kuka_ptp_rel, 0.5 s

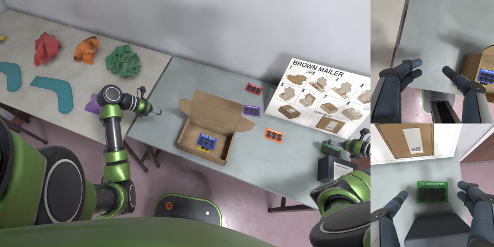R joints 56 30 59 42 -98 40, 508 -653 843, 41 -16 -90, -23 -97 7, 99, tips 0 -59 145, 12 57 146, -12 58 146. L joints 19 0 112 54 -105 80, 502 238 914, 34 -14 -93, -5 -99 14, 39, tips 0 29 145, 12 -28 147, -12 -27 146. Torso joints 656. Base. Camera 96 9 1642, 46 8 -89, 17 -99 0

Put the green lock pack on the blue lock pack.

R: PTP_REL {A1 0.24, A2 2.26, A3 -11.18, A4 -0.64, A5 6.08, A6 -6.51}
R: GRIP(100.1)
